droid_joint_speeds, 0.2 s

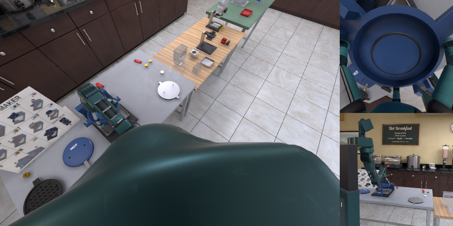R joints -30 31 93 14 -87 165, 497 282 126, -4 1 -100, -64 -77 2, 148, tips 0 -100 142, 87 50 141, -74 43 150. Torso joints 683. Base. Camera 90 -17 756, 41 -13 -90, -30 -95 0

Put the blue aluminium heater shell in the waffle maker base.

[0.00, -0.04, -0.07, 0.00, 0.11, -0.03, 0.00, 0.000, 0.000, 0.000, 0.000, 0.000, 0.000, 0.000, 0.000, 0.000, 0.000, 0.000, 0.000, 0.00]
